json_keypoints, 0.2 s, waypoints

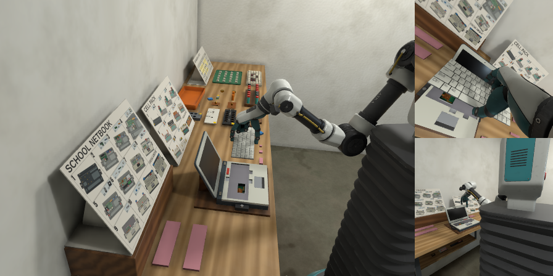R 541 -245 221, 1 0 -100, 96 -27 1, 50, tips 15 2 125, 15 90 126, 6 45 62, -10 42 56, -22 42 51. Base. Camera 813 751 810, -12 -86 -50, -99 11 3
{"arm": {"points": [539.5, -244.8, 340.6, 507.2, -235.7, 220.1, 575.0, -254.5, 221.0], "thumb": [14.8, 2.2, 124.6], "index": [15.4, 90.0, 125.6], "middle": [6.5, 45.3, 62.4], "ring": [-10.1, 42.5, 56.0], "little": [-22.0, 41.8, 50.6]}, "base": [0.0, 0.0, 0.000]}

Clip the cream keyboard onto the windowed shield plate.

{"arm": {"points": [540.3, -242.7, 334.1, 515.2, -235.8, 213.7, 568.5, -250.2, 214.5], "thumb": [15.7, 17.0, 124.8], "index": [16.1, 76.7, 126.3], "middle": [6.5, 44.5, 63.0], "ring": [-10.6, 41.9, 56.6], "little": [-21.6, 41.8, 50.4]}}
